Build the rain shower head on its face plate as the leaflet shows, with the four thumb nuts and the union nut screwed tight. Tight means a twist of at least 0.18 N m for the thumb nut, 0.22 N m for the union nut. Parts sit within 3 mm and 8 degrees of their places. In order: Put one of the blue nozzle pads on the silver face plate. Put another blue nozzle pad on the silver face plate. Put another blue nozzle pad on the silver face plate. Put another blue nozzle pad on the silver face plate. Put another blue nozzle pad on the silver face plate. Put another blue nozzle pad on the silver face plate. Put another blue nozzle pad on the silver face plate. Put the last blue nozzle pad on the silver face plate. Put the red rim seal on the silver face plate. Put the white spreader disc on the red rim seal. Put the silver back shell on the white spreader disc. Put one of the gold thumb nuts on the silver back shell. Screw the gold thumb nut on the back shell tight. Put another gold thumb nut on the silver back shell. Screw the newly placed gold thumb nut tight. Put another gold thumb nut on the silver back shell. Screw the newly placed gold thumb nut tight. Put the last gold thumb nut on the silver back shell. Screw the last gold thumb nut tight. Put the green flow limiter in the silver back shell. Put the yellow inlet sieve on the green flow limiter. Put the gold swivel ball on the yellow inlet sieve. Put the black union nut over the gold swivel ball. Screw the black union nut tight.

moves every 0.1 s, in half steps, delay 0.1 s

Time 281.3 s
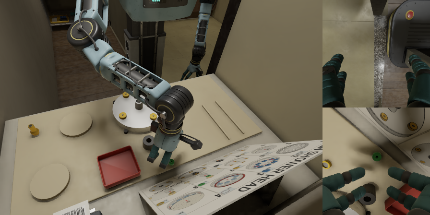C547 R513626317500600501457501410032t519477609i519525610m481524610r481475610e455563366 L568694502500600500409500458111t519566631i519434631m481434631r481566631e570570536

Rt500503499i500496498m500497499r500504498
Rt500501500i500498500m500498500r500502500
R499502501i500499500
R503518500t500499500
R507538498
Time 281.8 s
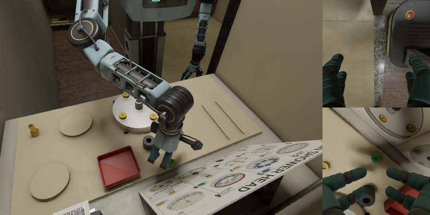C547 R514626317500600500457500410028t519478609i519522609m481522609r481477609e456563366 L568694502500600500409500458111t519566631i519434631m481434631r481566631e570570536

R508546497
R504544498
R501534501
R499524501
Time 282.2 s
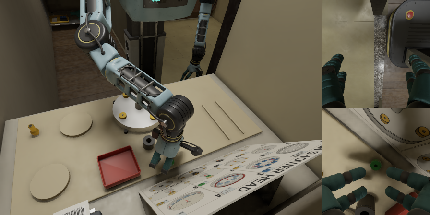C547 R515633316500600501457501410029t518478609i519523609m481522609r481477609e460565368 L568694502500600500409500458111t519566631i519434631m481434631r481566631e570570536

hold
Rt500505500i500495500m500495500r500505500
hold
Rt500505500i500495500m500495500r500505500
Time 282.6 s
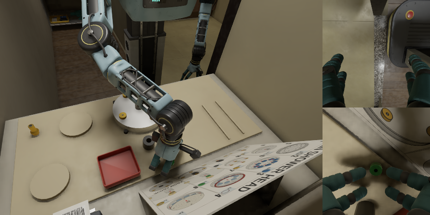C547 R515636316500600500457500410027t518479609i519522609m481521609r481478609e461566368 L568694502500600500409500458111t519566631i519434631m481434631r481566631e570570536

Rt500505500i500495500m500495500r500505500
Rt500505500i500495500m500495500r500505500
Rt500505500i500495500m500495500r500505500
Rt500499500i500499500m500495500r500505500
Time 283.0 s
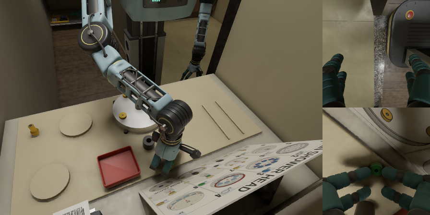C547 R515636316500600500457500410014t519486609i519515609m481515609r481484609e461566368 L568694502500600500409500458111t519566631i519434631m481434631r481566631e570570536

Rt500499500i500501500m500495500r500505500
Rm500495500r500505500
Rm500495500r500505500
Rm500495500r500505500
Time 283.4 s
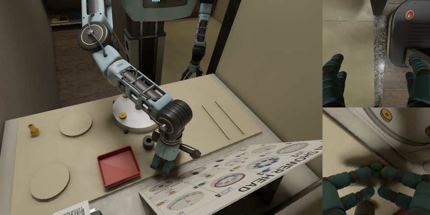C547 R515636316501600500457500410013t519486609i519515609m481509609r481490609e461566368 L568694502500600500409500458111t519566631i519434631m481434631r481566631e570570536

Rt500501499i500497498m500498498r500502498
Rt500503498i500495497m500497496r500503496
Rm500498497r500502497
Rm500497498r500503498
Rt500502500i500497499m500497498r500503498
R499498501i500496499m500496498r500504498
R499496501t500503499i500495498m500496497r500504497
R499496501i500494497m500495497r500505497
